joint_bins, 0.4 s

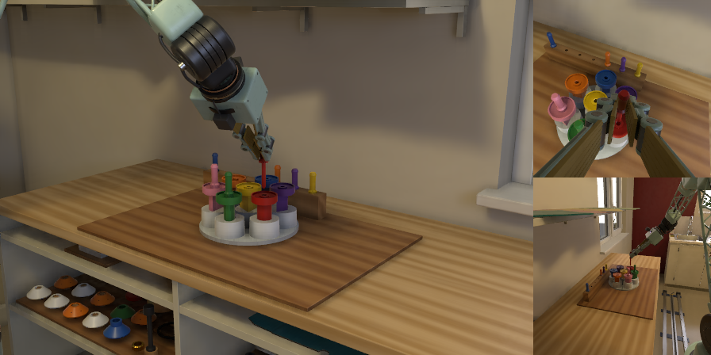R joints 73 28 105 56 61 -123, 479 -620 1103, 70 20 -69, 27 -96 0, 13. Torso joints 43. Base. Camera -573 -1493 1423, 75 61 -27, 63 -78 0

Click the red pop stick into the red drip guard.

128 129 129 129 127 127 0 128 128 128 128
